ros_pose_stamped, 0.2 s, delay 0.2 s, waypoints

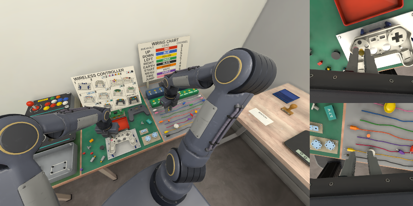R 342 -381 961, -1 0 -100, 3 -100 0, 23. L 438 -32 873, 0 0 -100, -60 -80 0, 11. Base. Camera 35 -49 1528, 53 -40 -75, -60 -80 0
right_pose: {position: {x: 0.3422, y: -0.3809, z: 0.9612}, orientation: {x: -1.000, y: -0.015, z: 0.003, w: 0.001}}
right_gripper: {position: 0.0234}
left_pose: {position: {x: 0.4379, y: -0.0319, z: 0.8733}, orientation: {x: -0.949, y: 0.315, z: -0.001, w: 0.001}}
left_gripper: {position: 0.0113}
base: {forward: 0.0000, left: 0.0000, turn_left: 0.000}

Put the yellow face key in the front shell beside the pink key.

right_pose: {position: {x: 0.3439, y: -0.3980, z: 0.8776}, orientation: {x: -1.000, y: 0.001, z: 0.000, w: 0.000}}
left_pose: {position: {x: 0.4324, y: -0.0438, z: 0.8588}, orientation: {x: -0.954, y: 0.300, z: 0.000, w: 0.001}}
left_gripper: {position: 0.0093}
base: {forward: 0.0006, left: -0.0004, turn_left: 0.000}
